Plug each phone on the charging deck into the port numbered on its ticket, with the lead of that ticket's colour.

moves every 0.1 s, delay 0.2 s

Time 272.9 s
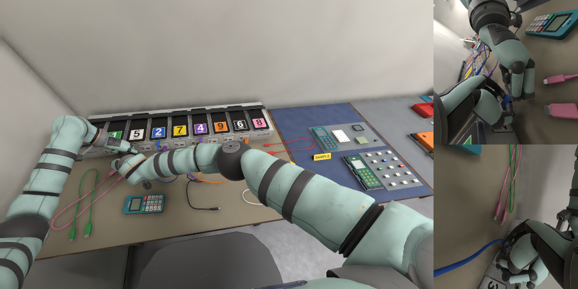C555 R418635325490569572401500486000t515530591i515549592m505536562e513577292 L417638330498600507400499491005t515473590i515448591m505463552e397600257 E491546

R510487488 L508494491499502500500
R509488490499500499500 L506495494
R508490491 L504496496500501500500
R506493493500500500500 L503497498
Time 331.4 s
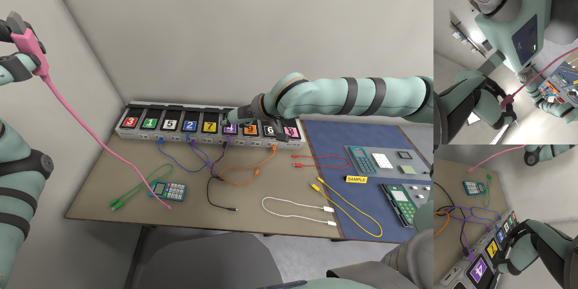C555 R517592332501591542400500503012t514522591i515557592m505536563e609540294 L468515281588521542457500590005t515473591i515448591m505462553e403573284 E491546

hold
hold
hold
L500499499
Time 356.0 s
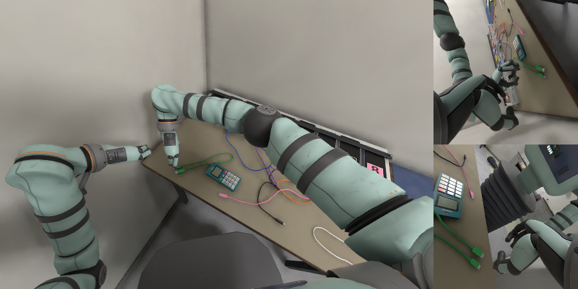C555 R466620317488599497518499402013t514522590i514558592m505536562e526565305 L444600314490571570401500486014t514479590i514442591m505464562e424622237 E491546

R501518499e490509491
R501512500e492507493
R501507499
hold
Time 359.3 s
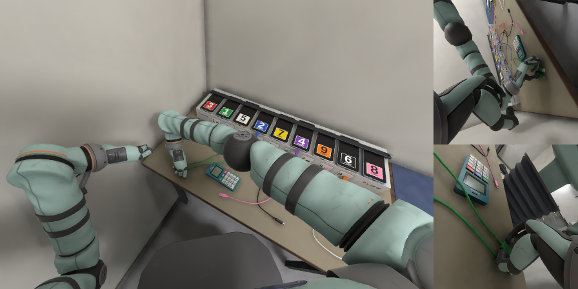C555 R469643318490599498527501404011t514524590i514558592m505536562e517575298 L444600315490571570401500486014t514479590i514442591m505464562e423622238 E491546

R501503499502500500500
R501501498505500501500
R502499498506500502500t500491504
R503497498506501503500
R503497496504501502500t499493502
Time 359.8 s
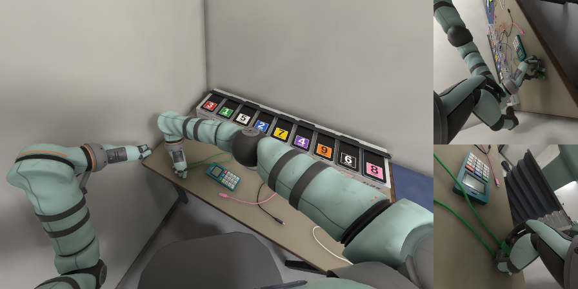C555 R469642318488599504527507404012t515522592i514558592m505536562e522575300 L444600315490571570401500486014t514479590i514442591m505464562e424622238 E491546

R503498494
R503498493500500500500t499500499
R503498492t500505497
R503498492t500506497e505498503
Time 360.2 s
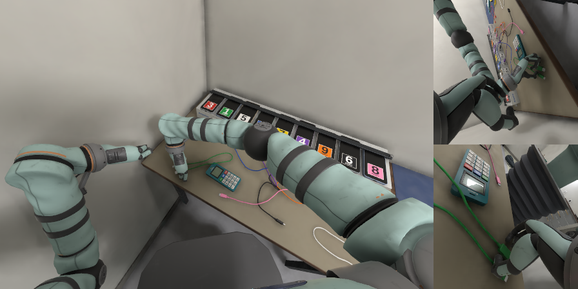C555 R470642316486599509526513404019t514515594i514558592m505536562e529575304 L444600314490571570401500486014t514479590i514442591m505464562e424622237 E491546

R503498492e505498503
R503499492t500503499e504500501
R503499492
R503500495495499499500t500501499
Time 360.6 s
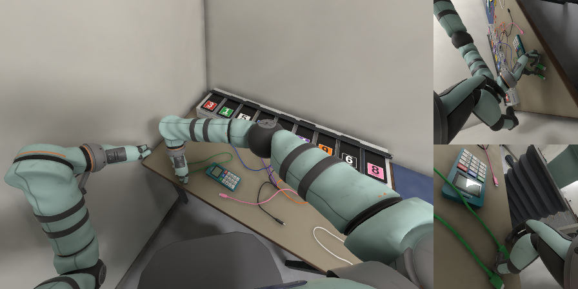C555 R471642313486599510526513404014t514520591i514558592m505536562e532574305 L444600314490571570401500486014t514479590i514442591m505464562e423622237 E491546

R501501499489499497500
R500502500490499497500
R500503499
R501502499499500500500
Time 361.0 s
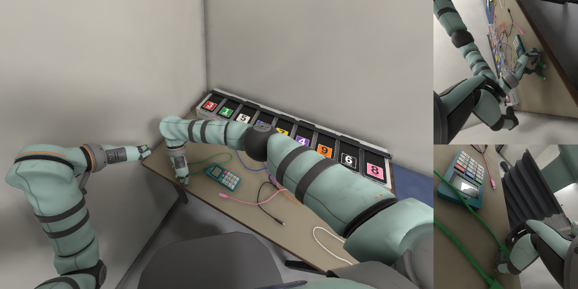C555 R471643311489599499527502404013t514521590i514558592m505536562e529575304 L444600314490571570401500486014t514479590i514442591m505464562e423622237 E491546

R502501499500500500500
hold
hold
R500499499
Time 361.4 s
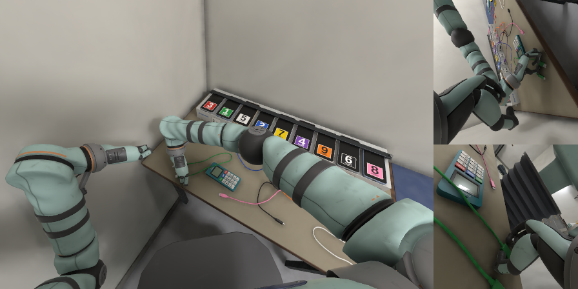C555 R472643311490599497528500404013t514521590i514557590m505536562e526576302 L444600314490571570401500486014t514479590i514442591m505464562e424622237 E491546

R500497499t500501501i499501502
R498497499
R497498500
R498500500i500500501
R500502499
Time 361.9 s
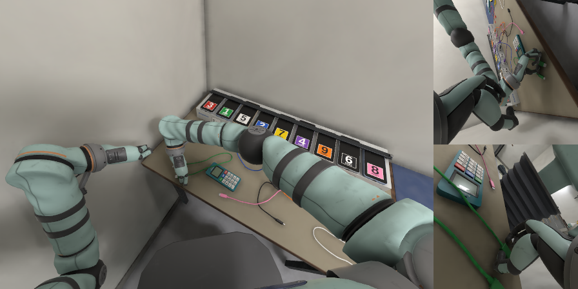C555 R471643311490599497528500404013t514522591i514558592m505536562e526576302 L444600314490571570401500486014t514479590i514442591m505464562e424622237 E491546

R500502499
Ri500500501
Rt500499500
Rt500499499
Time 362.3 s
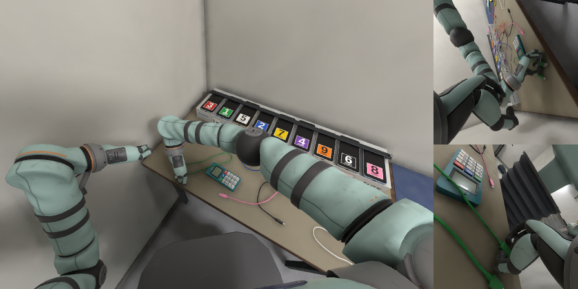C555 R470643312490599497528500404012t514522591i514557592m505536562e524576301 L444600314490571570401500486014t514479590i514442591m505464562e423622237 E491546

Rt500502500i500497501 Lt500503500i500497500
Rt500505500i500495501
Rt500504500i500495500
Rt500503500i500495500
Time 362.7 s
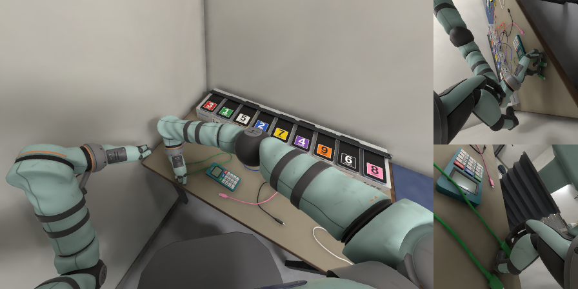C555 R470643312490599497528500404013t514522590i514558591m505536562e524576301 L444600314490571570401500486014t514480590i514442591m505464562e423622237 E491546

Ri501495500
Rt500502500
Ri500496501
Rt500498499i500499500
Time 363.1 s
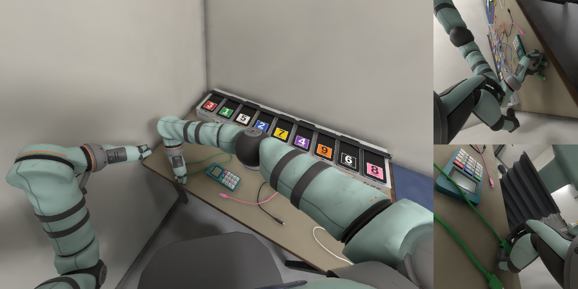C555 R470643311490599497528500404007t514526591i515554591m505536562e524576301 L444600314490571570401500486018t514482590i514439591m505464562e424622238 E491546

Rt500501499i500497499m500500499
Rt501505497i501494497m500500497
hold
R502499499t501506498i501494498m500500497
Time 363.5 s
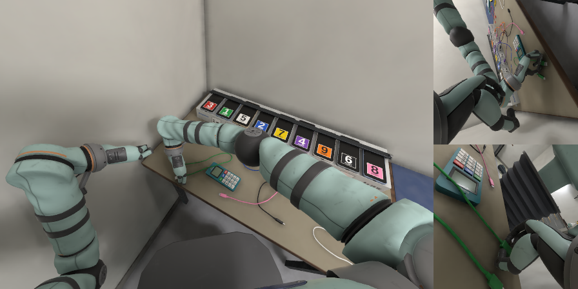C555 R470643311490599497528500404006t514525590i515553591m505536562e524576301 L444600314490571570401500486018t514482590i514439591m505464562e424622237 E491546

R502497499m500500497
R502492499i501494498
R501486499t500507497i501493497m500500497
R501478499
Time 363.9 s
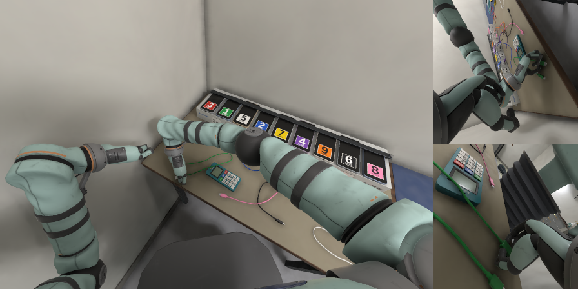C555 R470643311490599497528500404005t515527590i515551591m505536558e524576301 L444600314490571570401500486018t514482590i514439591m505464562e424622237 E491546

R501471500
R502466501500502500500t501507497m500500498
R503464502500505500500
R506470506499511500500e515482512
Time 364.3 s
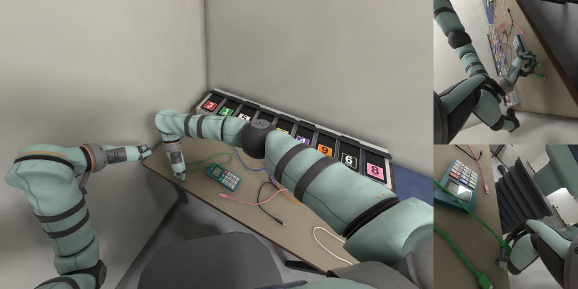C555 R470635311490599497528500404005t514527590i515551591m505536555e528572304 L444600314490571570401500486018t514482590i514439591m505464562e424622237 E491546

R508478511499517500500m500501499e519488510
R510489517500525500500e526503507
R512497521500531500500
R514502523500533501500 Le496499500
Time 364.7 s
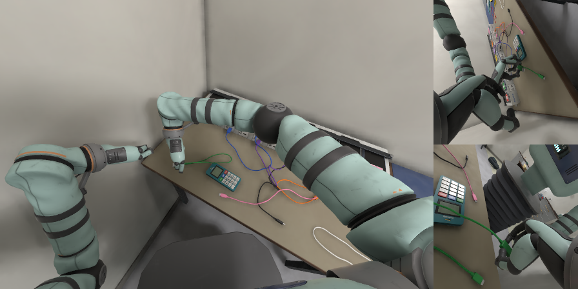C555 R472622315490599499512500401005t515527590i515551591m505537554e535564309 L444600314490571570401500486018t514482590i514439591m505464562e424622237 E491546

R514503523500534501500 L502499500e491498500
R513504523500535500500 L505500503500502502500e489496503
R513504524500535500500 L511502507499505503500
R513503524500535501500 L519506514499508506500
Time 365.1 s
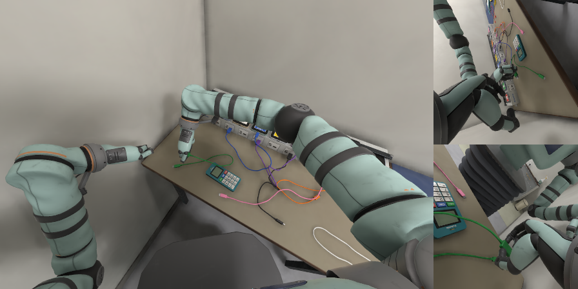C555 R477623325490599504463500407005t515527590i515551591m505537553e550567312 L444600314490571570401500486018t514482590i514439591m505464562e421622237 E491546

R513503523500535501500 L527510520499511509500
R513503523500535500500 L534511526499514511500e514493530
R513504524501534500500 L539512529500516512500e510489534
R513503524501534500500 L540514530502517513500e505487533
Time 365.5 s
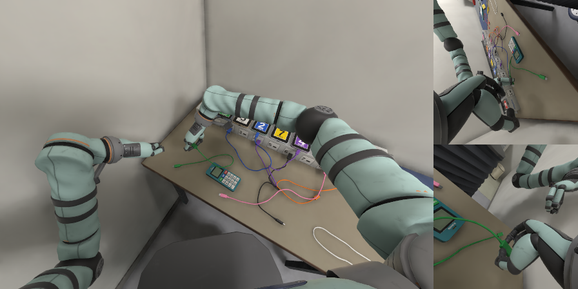C555 R482625336493599508420500439005t515527590i515551591m505537553e563569312 L452603320491571570400491497018t514482590i514439591m505464562e421620243 E491546

R512503523500535500500 L539515530504517513500e508486531
R512503523501535501500 L539514530505518512500e507483531
R512503523501534500500 L539514530506518511500e508482530
R511503523500532500500 L536515530507516510500e507481529
